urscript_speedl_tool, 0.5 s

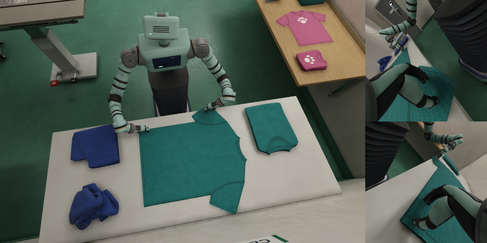R -276 1116 378, 0 100 0, 99 0 16, 45, tips 12 10 104, 18 68 105, 4 68 105. L 196 1113 542, 0 100 0, 98 0 19, 44, tips 12 -11 104, 18 -68 105, 4 -68 105. Base. Camera 1147, 0 93 37, 100 0 0

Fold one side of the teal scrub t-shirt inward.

speedl(in_tool([0.000, 0.000, 0.003, 0.00, -0.01, -0.01]), a=5) # right
rq_move(112) # right
set_thumb([0.000, 0.000, 0.000]) # right
set_index([0.000, 0.000, 0.000]) # right
set_middle([0.000, 0.000, 0.000]) # right
speedl(in_tool([0.000, 0.000, 0.004, 0.01, 0.00, 0.05]), a=5) # left
rq_move(114) # left
set_thumb([0.000, 0.000, 0.000]) # left
set_index([0.000, 0.000, 0.000]) # left
set_middle([0.000, 0.000, 0.000]) # left
set_base([0.000, 0.000, 0.000])
